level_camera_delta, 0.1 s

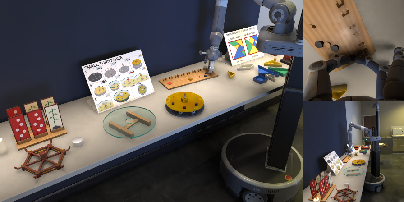R 404 952 1949, -10 99 6, 12 -5 99, 11, tips 0 -20 157, 30 118 163, 0 14 159, -30 118 163. Base. Camera 972, -2 53 85, 100 4 0

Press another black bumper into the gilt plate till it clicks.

R498472497500500500489t500518489i500492506m500472482r500493506 B500500500
